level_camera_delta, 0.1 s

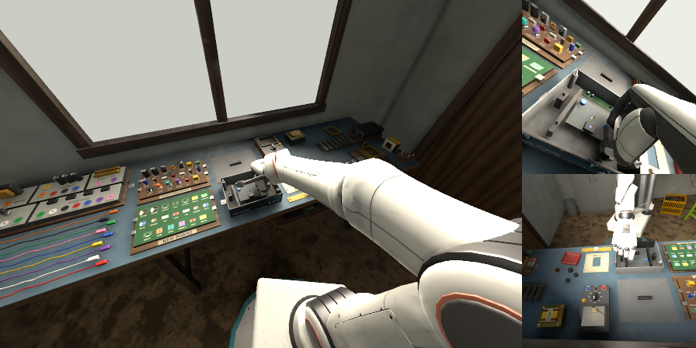R -6 579 479, -1 100 3, -28 -3 96, 0, tips 24 53 154, 26 80 157, 9 64 89, -14 60 80, -31 59 73. Base. Head 4 45. Camera 607, 0 71 70, 100 0 0

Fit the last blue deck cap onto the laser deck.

R500509499500500500501t502516492i503485491m500500501r500500500l501500500 E500500
